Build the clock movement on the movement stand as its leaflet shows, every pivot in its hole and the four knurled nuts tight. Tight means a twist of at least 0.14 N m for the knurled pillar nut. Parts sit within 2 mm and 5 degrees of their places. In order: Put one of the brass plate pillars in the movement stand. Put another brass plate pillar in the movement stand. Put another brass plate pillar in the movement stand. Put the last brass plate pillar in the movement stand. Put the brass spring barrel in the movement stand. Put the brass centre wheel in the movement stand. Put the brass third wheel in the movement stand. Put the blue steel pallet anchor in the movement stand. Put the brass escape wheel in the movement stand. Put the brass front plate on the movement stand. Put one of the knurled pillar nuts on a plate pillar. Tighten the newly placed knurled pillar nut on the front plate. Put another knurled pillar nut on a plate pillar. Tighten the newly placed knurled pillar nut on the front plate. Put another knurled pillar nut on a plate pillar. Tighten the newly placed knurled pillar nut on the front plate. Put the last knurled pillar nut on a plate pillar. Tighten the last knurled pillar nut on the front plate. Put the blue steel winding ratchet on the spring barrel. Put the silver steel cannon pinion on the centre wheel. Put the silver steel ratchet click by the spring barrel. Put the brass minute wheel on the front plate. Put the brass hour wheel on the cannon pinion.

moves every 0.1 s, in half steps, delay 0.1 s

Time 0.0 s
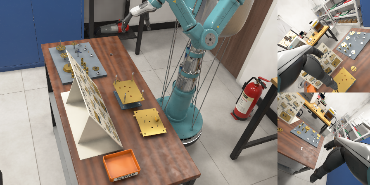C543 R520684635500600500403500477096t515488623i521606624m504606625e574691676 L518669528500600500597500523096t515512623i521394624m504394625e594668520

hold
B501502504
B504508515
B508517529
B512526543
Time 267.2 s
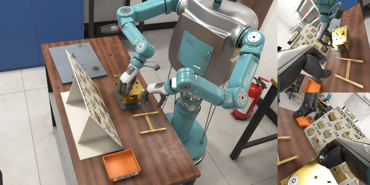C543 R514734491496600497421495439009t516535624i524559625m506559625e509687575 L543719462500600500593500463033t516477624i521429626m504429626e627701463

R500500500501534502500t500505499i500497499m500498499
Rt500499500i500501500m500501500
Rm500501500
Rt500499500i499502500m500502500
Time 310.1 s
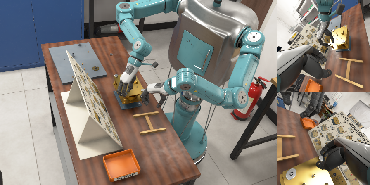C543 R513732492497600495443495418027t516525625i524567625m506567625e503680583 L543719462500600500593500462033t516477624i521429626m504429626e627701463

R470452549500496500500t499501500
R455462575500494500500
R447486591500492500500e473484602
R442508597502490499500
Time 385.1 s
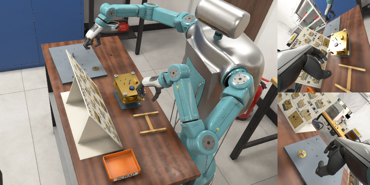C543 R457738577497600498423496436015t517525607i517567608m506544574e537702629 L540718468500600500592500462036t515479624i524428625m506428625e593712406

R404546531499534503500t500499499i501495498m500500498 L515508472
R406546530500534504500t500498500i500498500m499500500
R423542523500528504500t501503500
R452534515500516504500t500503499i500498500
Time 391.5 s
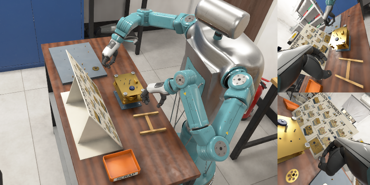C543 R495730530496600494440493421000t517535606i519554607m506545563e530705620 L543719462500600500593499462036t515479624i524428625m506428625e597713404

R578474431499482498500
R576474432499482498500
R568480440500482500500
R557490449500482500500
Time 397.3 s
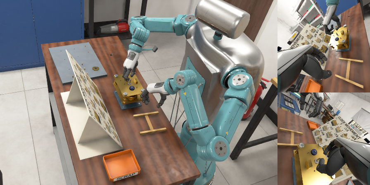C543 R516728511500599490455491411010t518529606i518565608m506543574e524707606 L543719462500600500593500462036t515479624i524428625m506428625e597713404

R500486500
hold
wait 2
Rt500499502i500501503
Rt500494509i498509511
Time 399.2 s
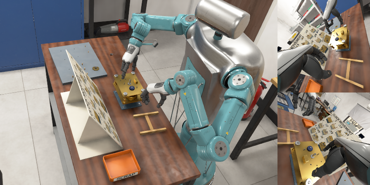C543 R513726522499600491440492420049t515503625i515590626m506543574e528705615 L543719462500600500593500462036t515479624i524428625m506428625e597713404

R471524603503548497500t500512500i500490500
R469526604503548497500t500512500i500490500
R469524604504548498500t500511500i500489500e555474570
R469524604504548498500t500509500i500488500
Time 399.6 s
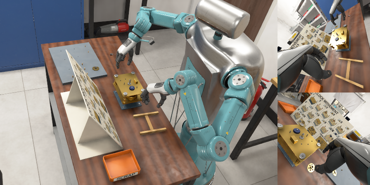C543 R505732547498600493413495450027t515518625i515576626m506543574e539702632 L543719463500600500593500462036t515479624i524428625m506428625e597713404

R469526604504548498500t500508500i500487500
R469526604503548497500t500509500i500494500
R469524604505548496500t500505500i500494500
R469524604506548498500t500503499i500494499m500500499
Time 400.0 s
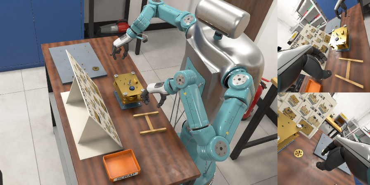C543 R499737566499600495402498479014t515526625i516567626m506543574e550696643 L543719463500600500593500462036t515479624i524428625m506428625e597713404

R469524604504548498500t500501500i500497500m499500500
R470526605504546498500t500501500i500498500m499500500
R469526604504546498500t500505499i500495499m500500499
R471526598503548497500t499500500i500499500m501500500
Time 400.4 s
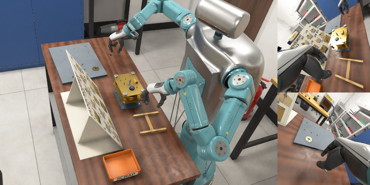C543 R492743591499600498402499518008t515529624i516561625m506543573e558690648 L543719463500600500593500462036t515479624i524428625m506428625e597713404

R474526590503546497500t500501500i500501500
R482526566504532498500m500500501
R488524539503516501500t500501500
R493514516
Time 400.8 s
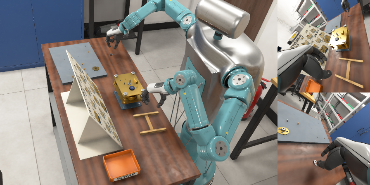C543 R488748604500600500407500537009t515529624i516563626m506543574e560689649 L543719462500600500593500462036t515479624i524428625m506428625e597713404

hold
R500500500
hold
R502502499
R501510497
R501520497
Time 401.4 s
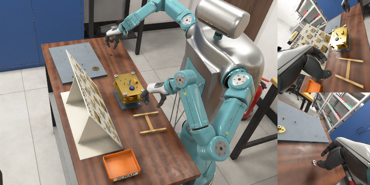C543 R488749604500600500407500537009t515529624i516563626m506543574e560689649 L543719462500600500593500462036t515479624i524428625m506428625e597713404

R500528500
R500534500
R500534500
R500534500
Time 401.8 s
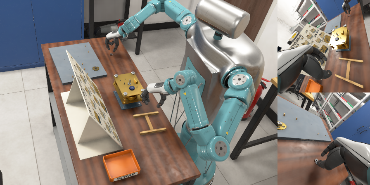C543 R488754604500600500407500537009t515529624i516563626m506543574e559691648 L543719463500600500593500462036t515479624i524428625m506428625e597713404

R500530500
R500524500
R500514500
R500506500
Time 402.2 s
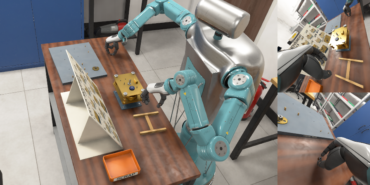C543 R488760604500600500407500537009t515529624i516563625m506543574e559693648 L543719462500600500593500462036t515479624i524428625m506428625e597713404

Ri499501500
Rt500502500i500497500
Rt500505500i500495500
hold
Rt500504500i501494500
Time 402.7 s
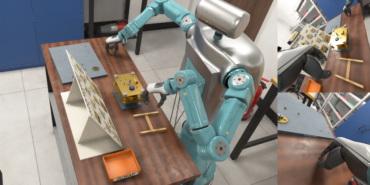C543 R488760604500600500407500537005t515532624i516561626m506543574e559693648 L543719462500600500593500462036t515479624i524428625m506428625e597713404

Rt500504500i501494500
Rt500502500i501493500
Rt500503499i501495498m500500499
Rt500505498i501494497m500500497
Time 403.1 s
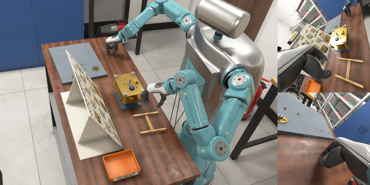C543 R488760604499600500407499537001t515534625i516557627m506543574e559693648 L543719462500600500593500462036t515479624i524428625m506428625e597713404

hold
Rt501509498i501492498m500500497
Rm500500497
hold
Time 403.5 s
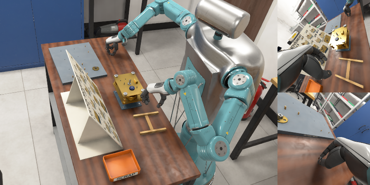C543 R488760604500600500407500537000t515535624i516557626m506544571e559693648 L543719462500600500593500462036t515479624i524428625m506428625e597713404

Rt500507499m500500497
R500500500
R500494500
R500488500
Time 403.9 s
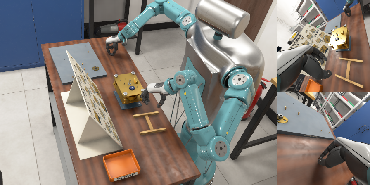C543 R488760604500600500407500537001t515535625i516557626m506544568e559693648 L543719462500600500593500462036t515479624i524428625m506428625e597713404

R500482500
R500482500
R498488501
Rt502508498m500500499
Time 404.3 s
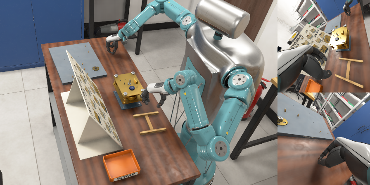C543 R488757604500600500407500537001t515535625i516557626m506544567e559691648 L543719462500600500593500462036t515479624i524428625m506428625e597713404

hold
hold
R505492487500494500500
R511480469500486500500
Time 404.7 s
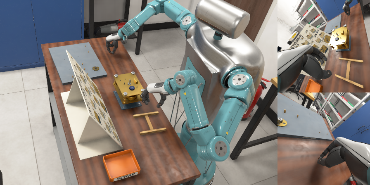C543 R488756603500600500406500535001t516535625i516557626m506544567e559691648 L543719463500600500593500462036t515479624i524428625m506428625e597713404

R521470442500472500500
R531466418499456498500
R536464403499448498500
R538462398500448500500
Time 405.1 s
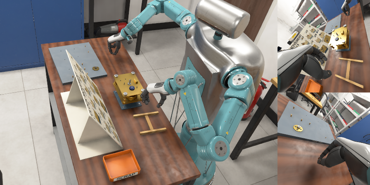C543 R493750590500600500401500513001t516535625i516557626m506544567e558692648 L543719462500600500593500462036t515479624i524428625m506428625e597713404

R538462398500448500500e468514481
R539462400501448497500e462518477
R538462398499448498500
R538464398499448498500
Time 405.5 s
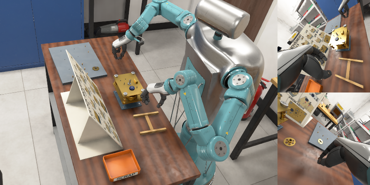C543 R502742568500600501403501475001t516535625i516557626m506544567e550696642 L543719462500600500593500462036t515479624i524428625m506428625e597713404

R538462398500448500500 L500502500
R536462399500448500500
R539462400499448498500
R539460400499448498500
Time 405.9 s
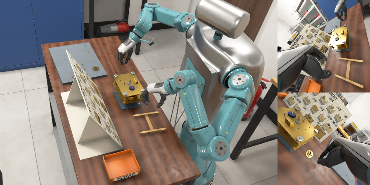C543 R510734547500600501420501440001t516535625i516557626m506544567e537702630 L543719463500600500593499462036t515479624i524428625m506428625e597713404

R538460398499448498500e436504418
R538464398499446498500
R536468399500444500500
R536472403500442500500
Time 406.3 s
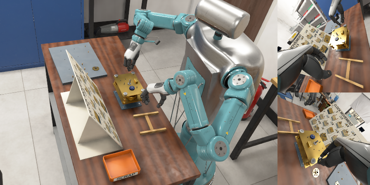C543 R520725522500600502454502411001t516535625i516557626m506544567e525703611 L543719462500600500593499462036t515479624i524428625m506428625e597713404

R533484417499448498500
R525500434499458498500
R517518452500476500500
R513530464
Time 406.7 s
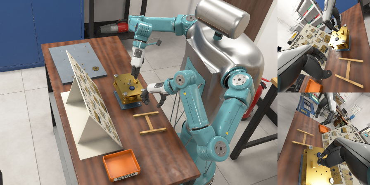C543 R525724509500600503482503402001t516535625i516557626m506544567e520704596 L543719462500600500593499462036t515479624i524428625m506428625e597713404

R509534479
R505532491
R502520499
R500508500
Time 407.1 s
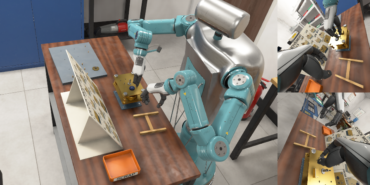C543 R527731505500600503483503401001t516535625i516557626m506544567e521707595 L543719463500600500593500462036t515479624i524428625m506428625e597713404

hold
hold
R498502501500492500500
R498502501500484500500
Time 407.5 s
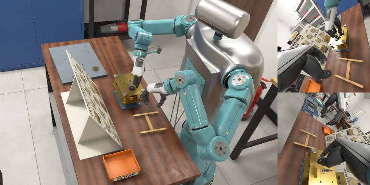C543 R527731505500600503484503401001t516535625i516557626m506544567e521708595 L543719463500600500593500462036t515479624i524428625m506428625e597713404

R498502501500480500500
R500502500500482500500
R500502500499488498500
Rt500508497i501493498
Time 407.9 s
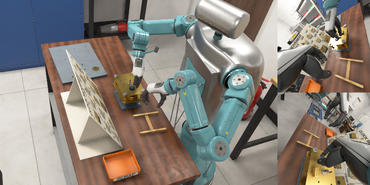C543 R527732505500600503497503400001t516535625i516557626m506544567e521708595 L543719462500600500593500462036t515479624i524428625m506428625e597713404

R500500500500500500500
hold
hold
R500504500
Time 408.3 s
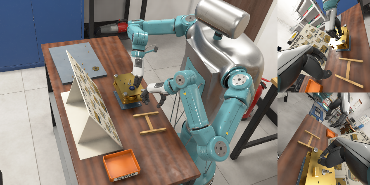C543 R527732505500600502497502400000t516535624i516557627m506544567e521708595 L543719462500600500593500462036t515479624i524428625m506428625e597713404

R500508500
R500512500
R499512498
hold
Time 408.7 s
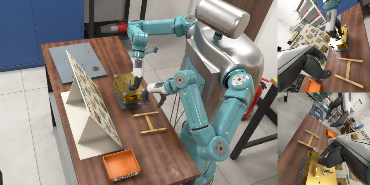C543 R527733505500600502497502400000t515535624i516557626m506544567e521709595 L543719463500600500593500462036t515479624i524428625m506428625e597713404

hold
hold
Rt500504499i500496499
Rt500501500i500501500
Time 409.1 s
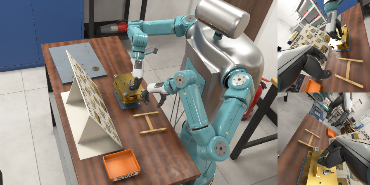C543 R526734505500600502497502400001t515534625i516557626m506544567e521709595 L543719463500600500593500462036t515479624i524428625m506428625e597713404

Rt500499500
Rt500499500i500502500
Rt500498500i500502500
Rt500498500i499503500
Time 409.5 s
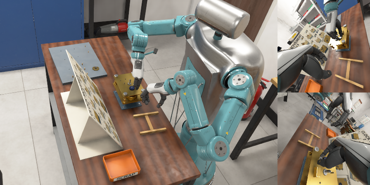C543 R526734505500600502497502400004t515532625i516558626m506544567e521709595 L543719463500600500593500462036t515479624i524428625m506428625e597713404

Rt500495499i499506499m500500502
Rt500497499i499505499
Rt500500499i500503500m500500502
Rt500502500i500501500m500500502
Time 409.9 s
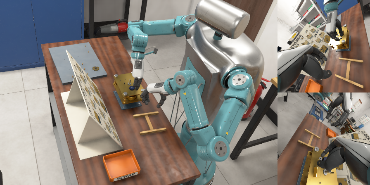C543 R526734505500600502497502400008t515530624i515563626m506544570e521709595 L543719463500600500593500462036t515479624i524428625m506428625e597713404

Rm500500502
Ri500499500m500500502
Rm500500502
Rm500500502
Rm500500502
R498494501m500500502
R501482502m500500502
R500474500
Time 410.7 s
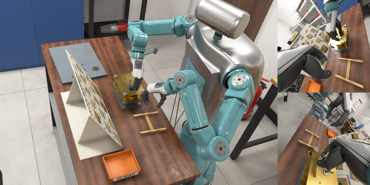C543 R526732505500600502497502400007t515531624i515563626m507543573e521708595 L543719463500600500593500462036t515479624i524428625m506428625e597713404

R500470500
R500476500
hold
hold
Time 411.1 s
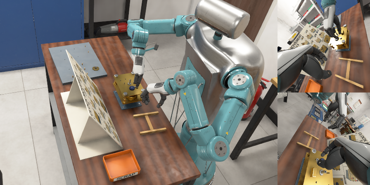C543 R526728505500600502497502400007t515531624i515563626m507543574e520706594 L543719463500600500593500462036t515479624i524428625m506428625e597713404

hold
R500514500
R500528500
R500532500
